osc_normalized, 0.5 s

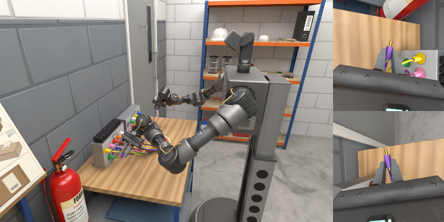R 624 -383 121, 41 -46 -79, -91 -18 -37, 15. L 631 274 119, 43 44 -79, 90 -27 34, 15. Base. Camera 209 1126 771, 20 -90 -40, -98 -21 0

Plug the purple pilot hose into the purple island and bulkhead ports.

[0.071, 0.481, 0.062, -0.105, 0.120, 0.507, 1.00, 0.056, -0.136, 0.072, 0.085, 0.082, -0.426, 1.00, 0.000, 0.000, 0.000]
